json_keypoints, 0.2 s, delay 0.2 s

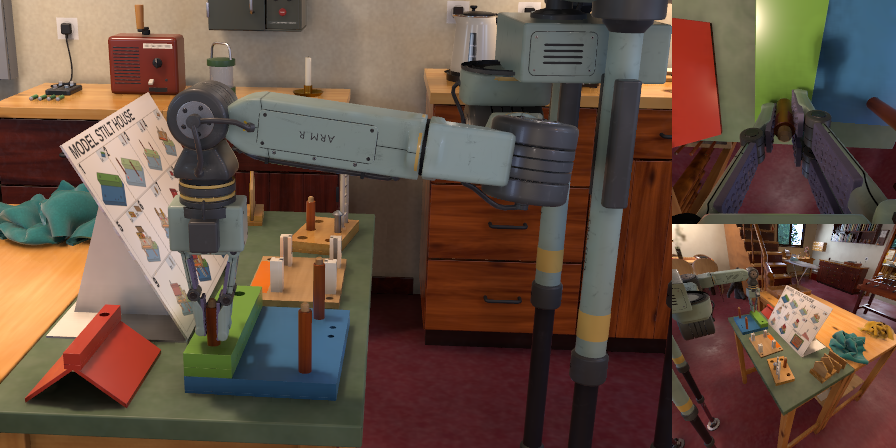R 621 339 83, -1 0 -100, -100 1 1, 13. Base. Camera 485 1316 510, -1 -95 -30, -100 1 1
{"arm": {"points": [621.6, 339.1, 202.8, 637.6, 338.8, 82.7, 604.2, 339.1, 82.9]}, "base": [0.0, 0.0, 0.000]}

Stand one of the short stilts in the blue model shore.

{"arm": {"points": [621.6, 339.0, 202.6, 645.2, 338.7, 82.4, 596.6, 339.1, 82.7]}, "base": [-0.1, 0.1, 0.000]}
